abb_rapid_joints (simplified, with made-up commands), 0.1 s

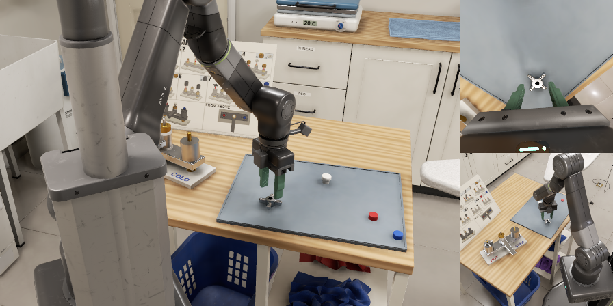R joints 65 42 97 0 41 19, 188 -438 57, 0 0 -100, -99 -10 0, 50. Torso joints 481. Base. Camera -660 67 737, 78 -36 -51, -42 -91 0
MoveAbsJ [65.5,41.9,96.8,0.1,41.2,18.7], v10, fine, tool0;
g_MoveTo 49.7;
Set_torso [481.1];
Set_base [0.0,0.0,0.0];

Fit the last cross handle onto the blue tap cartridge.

MoveAbsJ [65.6,43.0,96.9,0.1,40.0,18.5], v50, fine, tool0;
Set_base [-0.1,0.2,0.0];
